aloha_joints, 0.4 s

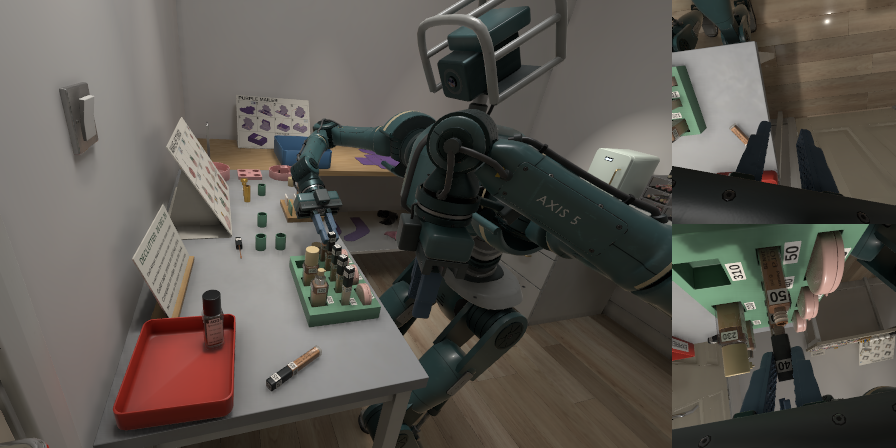R joints 76 62 -92 128 122 -39 -58, 310 -53 919, -15 84 -53, -98 -17 0, 17. L joints 103 81 -76 127 109 -110 29, 310 330 1034, 0 0 -100, 35 94 0, 28. Torso joints 338. Base. Camera 551 634 1305, -31 -85 -43, -95 29 11
[1.802, 1.414, -1.323, 2.217, 1.903, -1.918, 0.513, 0.26, 1.328, 1.081, -1.613, 2.239, 2.132, -0.680, -1.015, 0.15, 0.338, 0.000, 0.000, 0.000]

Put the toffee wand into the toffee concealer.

[1.802, 1.414, -1.323, 2.217, 1.903, -1.918, 0.513, 0.26, 1.320, 1.080, -1.620, 2.234, 2.123, -0.679, -1.018, 0.11, 0.338, 0.000, 0.000, 0.000]
